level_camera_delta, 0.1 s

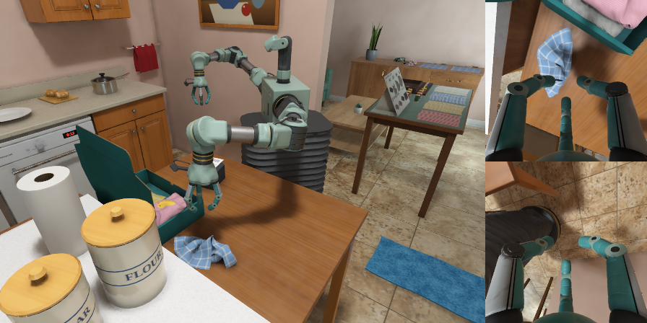R -251 527 1638, 2 98 -18, -13 18 97, 45, tips 0 -31 147, 26 16 147, -26 15 147. L -135 552 699, -10 99 -9, -33 5 94, 39, tips 0 28 146, 24 -14 146, -24 -14 147. Base. Camera 710, -1 50 87, 100 1 0

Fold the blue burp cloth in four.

R500500500500500500501t500500500i501500500m500500500 L531518463496521497499t500500500i500500500m500500500 B500500500
